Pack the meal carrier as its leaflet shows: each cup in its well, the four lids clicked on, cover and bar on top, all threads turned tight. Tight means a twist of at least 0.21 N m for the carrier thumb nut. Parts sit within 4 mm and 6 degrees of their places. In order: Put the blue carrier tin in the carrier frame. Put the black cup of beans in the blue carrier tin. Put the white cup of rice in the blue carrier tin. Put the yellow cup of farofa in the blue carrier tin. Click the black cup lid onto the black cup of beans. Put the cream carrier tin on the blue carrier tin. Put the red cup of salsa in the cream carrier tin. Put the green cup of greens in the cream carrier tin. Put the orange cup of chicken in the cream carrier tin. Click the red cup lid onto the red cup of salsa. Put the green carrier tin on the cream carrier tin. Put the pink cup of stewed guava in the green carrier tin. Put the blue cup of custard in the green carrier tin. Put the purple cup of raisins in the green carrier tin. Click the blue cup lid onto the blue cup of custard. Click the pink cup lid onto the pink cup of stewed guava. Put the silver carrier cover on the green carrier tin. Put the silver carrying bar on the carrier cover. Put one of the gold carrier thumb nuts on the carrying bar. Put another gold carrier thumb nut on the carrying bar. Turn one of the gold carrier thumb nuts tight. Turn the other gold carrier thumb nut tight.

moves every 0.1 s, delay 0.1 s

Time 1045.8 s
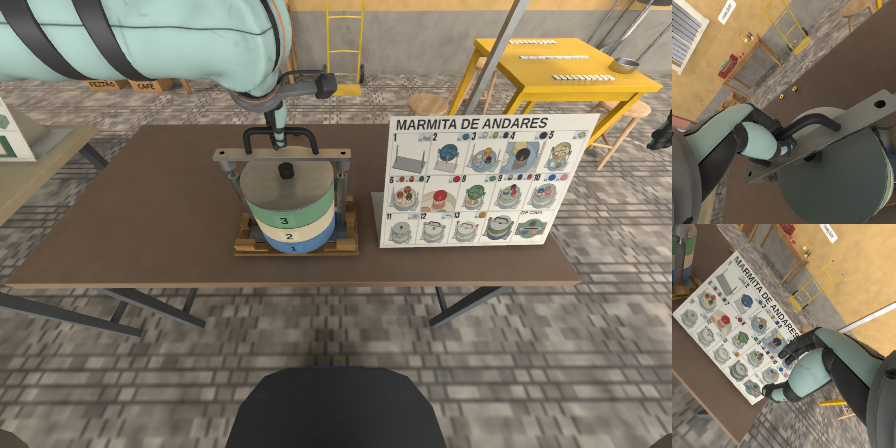C555 R601547306500600500483500599042t513512605i517566605m503567605e629532219 L474565337500600498525499403000t512458602i518459604m504463603e408518291 E500543

L499503499
L499505499500499499500
L499506499
L499506498
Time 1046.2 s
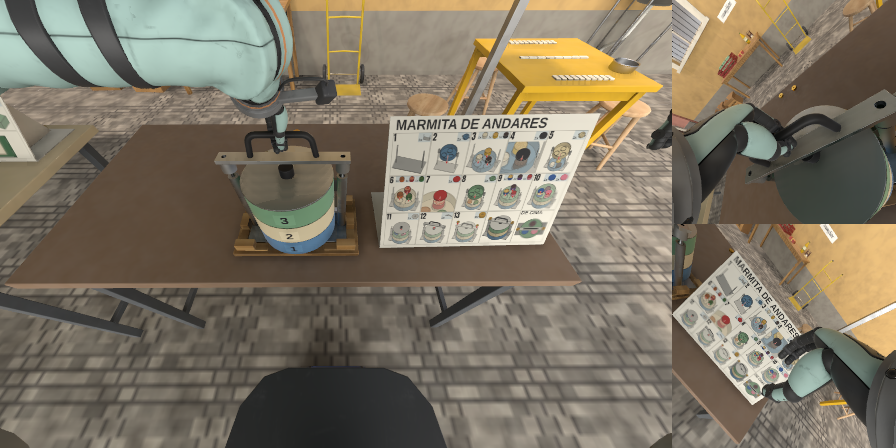C555 R601547306500600500483500599042t513512605i517566605m503567605e629532219 L474567337500600498526498404000t512458602i518459604m504463603e408519292 E500543

L499506498
L499505499
L499503499
L499501498
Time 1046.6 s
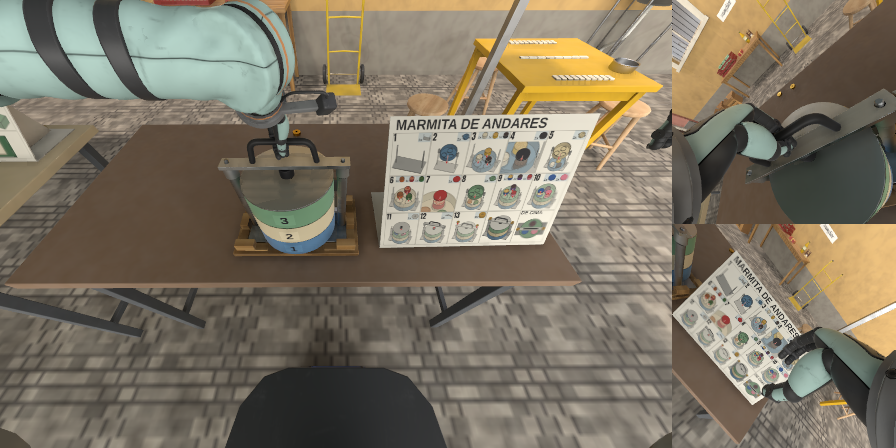C555 R601547306500600500483500599042t513512605i517566605m503567605e629532219 L474571337500600498526498404000t512458602i518459604m504463603e408520292 E500543

hold
L499498499
hold
Lt504485492i498512494m501509494
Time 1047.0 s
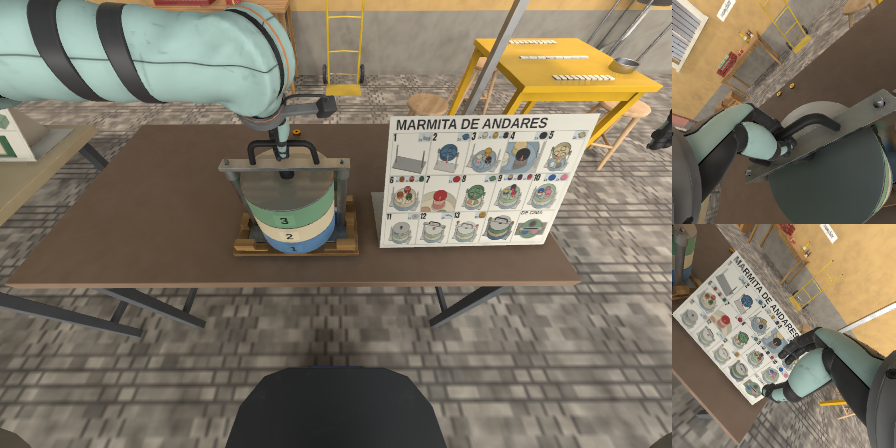C555 R601547306500600500483500599042t513512605i517566605m503567605e629532219 L474571337500600498526498404000t512458602i518459604m504463603e408521292 E500543

Lt501495498i499504498m500503498
Lt500501500i500499500m500499500
Lt500501500m500499500
Lt500502500i500500499m501498500
Lt500503500i500500499m500498500
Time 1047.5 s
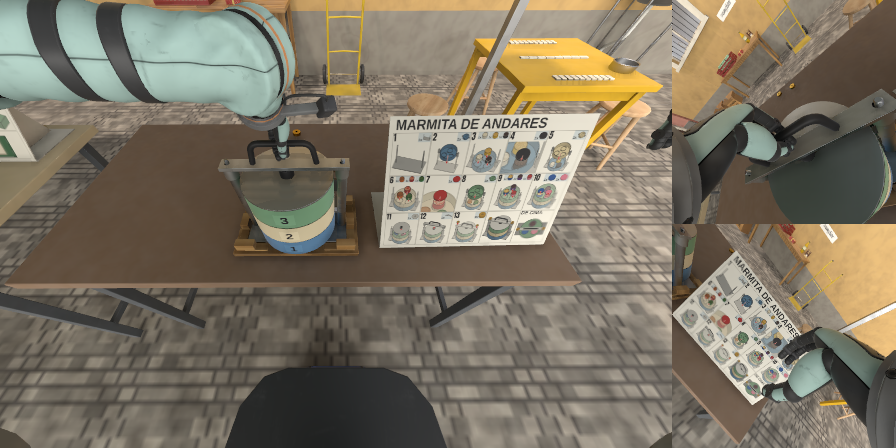C555 R601547306500600500483500599042t513512605i517566605m503567605e629532219 L474571337501600498526498404000t512459602i519455605m503461604e408521292 E500543

Lt500507500i500496499m500493500
Lt500515502i501490500m500486501
Lt500522503i499485501m499483502
Lt500524503i499481501m500478502
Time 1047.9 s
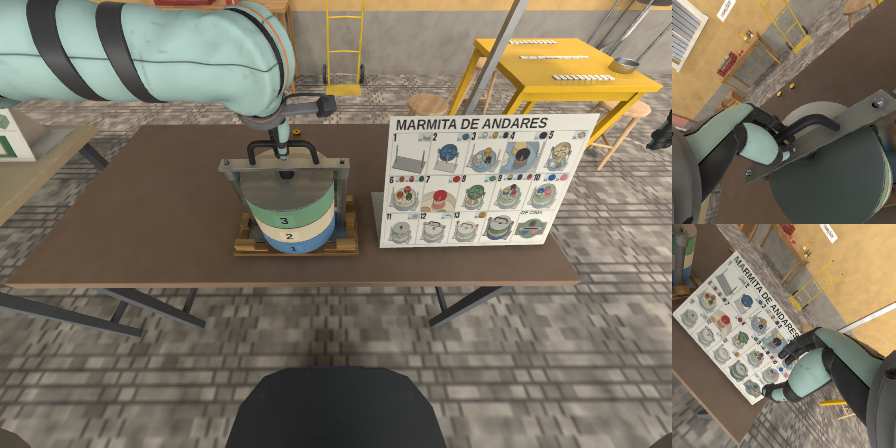C555 R601547306500600500483500599042t513512605i517566605m503567605e629532219 L474571337500600498526498404004t513468603i519449605m503452604e408521292 E500543

Lt500518501i498485501m500484501
Lt500511500i499492500m501488500
hold
Lm500497500
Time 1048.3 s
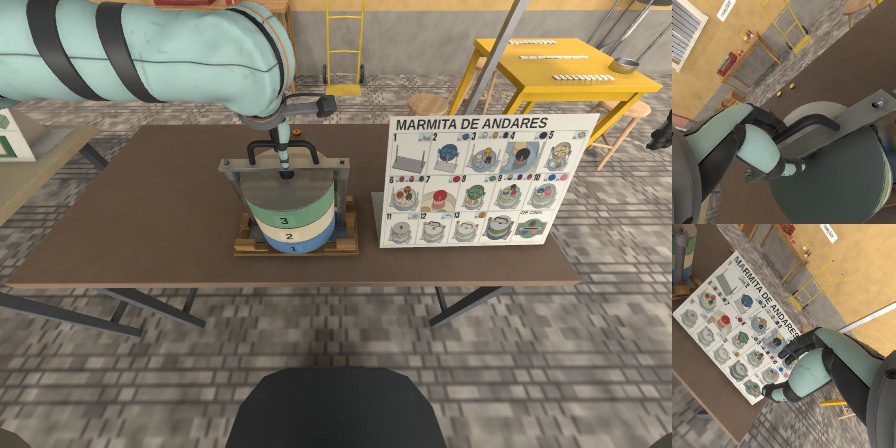C555 R601547306500600500483500599042t513512605i517566605m503567605e629532219 L474571337500600498526498404043t513488605i518432606m504433605e408521292 E500543

Li500499500
Lt500501500
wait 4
R499497499
R499493499
R499487499
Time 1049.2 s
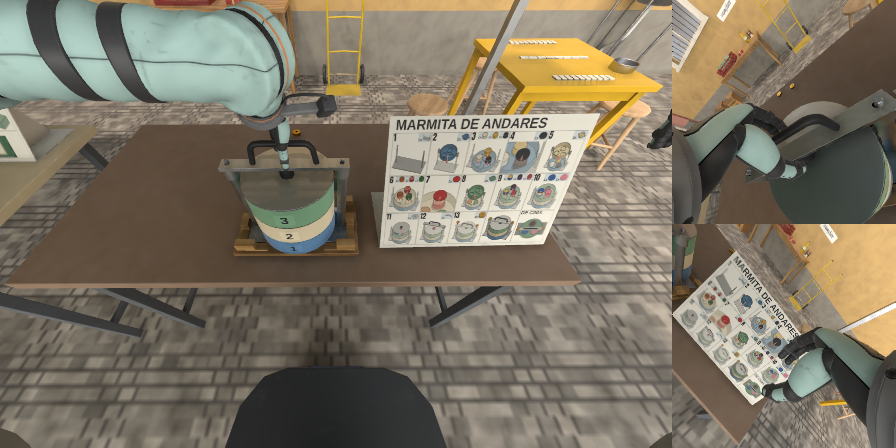C555 R601547306500600500483500599042t513512605i517566605m503567605e629532219 L474571337500600498526498404046t513490605i518431606m503431605e408521292 E500543

R500478500
R500472501
R500476500
R499483499
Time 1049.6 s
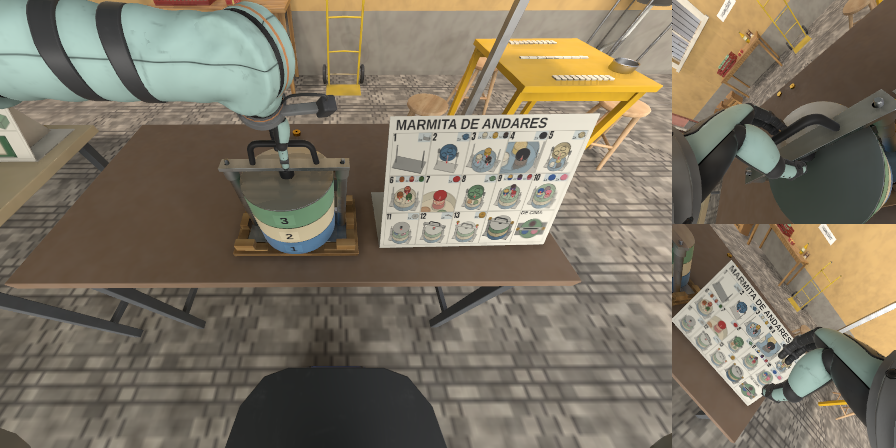C555 R601538306500600500483500599042t513512605i517566605m503567605e628530223 L474571337500600498526498404046t513490605i518431606m503431605e408521292 E500543

R499491499
hold
hold
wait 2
L499497499
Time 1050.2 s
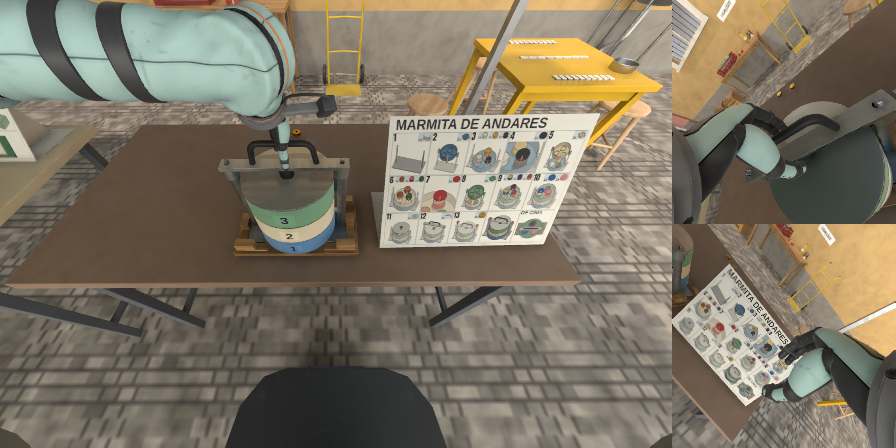C555 R601535307500600500483500599042t513512605i517566605m503567605e628529225 L474571337500600498526498404046t513490605i518431606m503431605e408521292 E500543

L499493499
L499487499
L499476499
L499465498
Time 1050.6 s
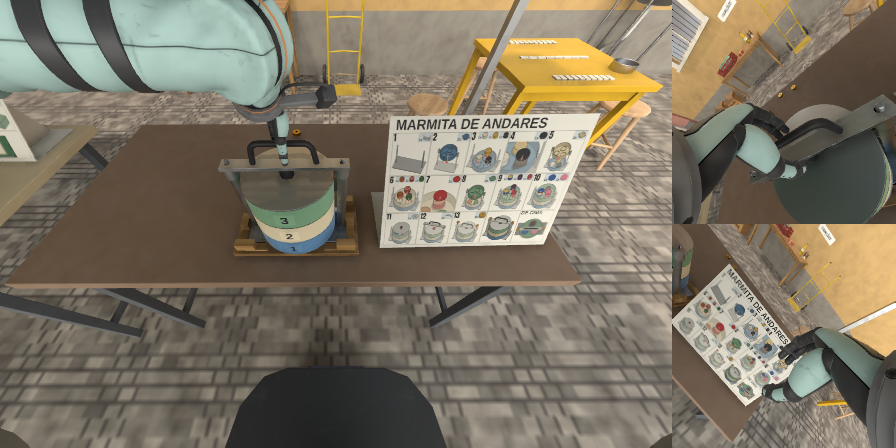C555 R601535306500600500483500599042t513512605i517566605m503567605e628529224 L474567337501600498526498404046t513490605i518431606m503431605e408519292 E500543

L499460498
L499462499
L499471499
L499482499
